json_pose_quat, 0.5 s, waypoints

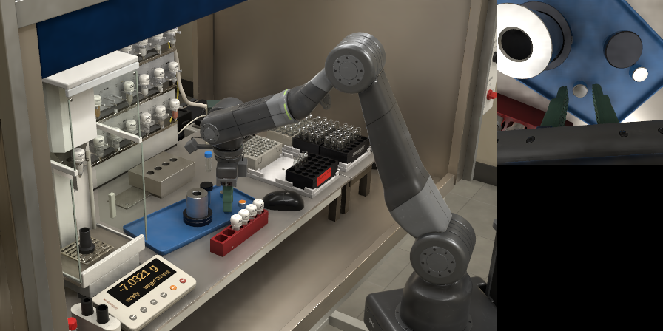R 427 -378 32, 0 0 -100, -32 -95 0, 31. Camera 854 1290 1015, -24 -86 -46, -96 27 1
{"arm": {"position": [0.427, -0.378, 0.032], "rotation": [0.000, -0.987, 0.160, 0.000], "gripper": 0.031}}

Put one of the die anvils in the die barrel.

{"arm": {"position": [0.427, -0.378, 0.022], "rotation": [0.000, -0.987, 0.160, -0.001], "gripper": 0.000}}
